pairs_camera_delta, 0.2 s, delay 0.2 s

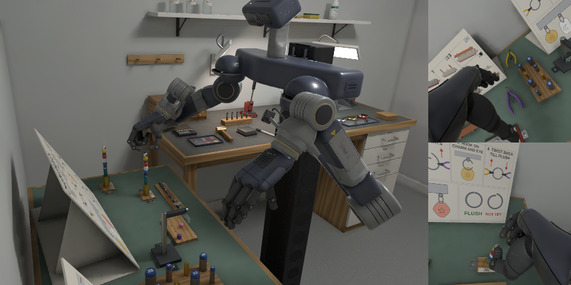R -227 32 1138, -1 100 1, -99 -1 -14, 9, tips 17 30 106, 17 64 108, 6 43 73, -10 41 64, -21 39 58. L 74 140 716, -5 93 36, 88 -13 45, 96, tips 15 12 123, 21 -106 124, 4 -106 125, -13 -107 122, -28 -104 102. Base. Camera 617, 5 -93 -36

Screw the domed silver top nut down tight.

R: position x=+0 y=-16 z=-4 rotation rx=+13.9 ry=-5.6 rz=+0.9 grip=+1 thumb thumb_x=+0 thumb_y=+0 thumb_z=+1 index index_x=+0 index_y=+0 index_z=+0 middle middle_x=+0 middle_y=+0 middle_z=+0 ring ring_x=+0 ring_y=+0 ring_z=+2 little little_x=+0 little_y=+0 little_z=+0 | L: position x=+0 y=+1 z=+0 rotation rx=+0.0 ry=+0.0 rz=+0.1 | base forward=+0 left=+0 turn_left=+0.0
